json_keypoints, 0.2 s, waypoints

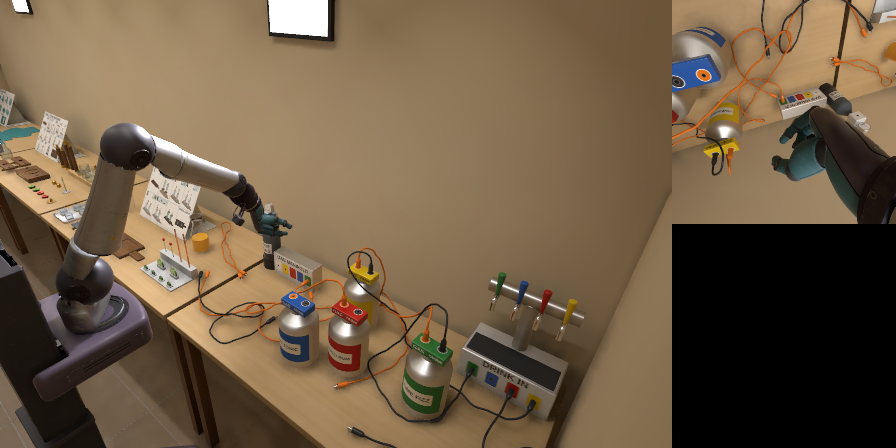R 607 -105 1165, 71 -58 -40, -3 54 -84, 11, tips 15 29 124, 15 65 125, 7 43 74, -10 40 66, -21 39 60. Base. Camera -158 -921 1809, 68 54 -49, 63 -78 1
{"arm": {"points": [522.2, -35.0, 1213.0, 607.8, -113.1, 1178.1, 606.9, -96.4, 1152.2], "thumb": [14.9, 28.5, 124.3], "index": [15.5, 65.5, 125.4], "middle": [6.7, 43.2, 73.7], "ring": [-9.9, 40.0, 66.1], "little": [-21.1, 38.9, 59.7]}, "base": [0.0, 0.0, 0.000]}

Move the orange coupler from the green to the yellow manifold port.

{"arm": {"points": [553.4, 17.6, 1148.0, 639.4, -62.7, 1119.9, 638.9, -48.0, 1092.9], "thumb": [14.8, 28.6, 124.3], "index": [15.1, 65.8, 125.1], "middle": [6.6, 43.3, 73.9], "ring": [-9.9, 40.2, 65.6], "little": [-20.8, 38.8, 59.7]}, "base": [0.0, 0.1, 0.000]}
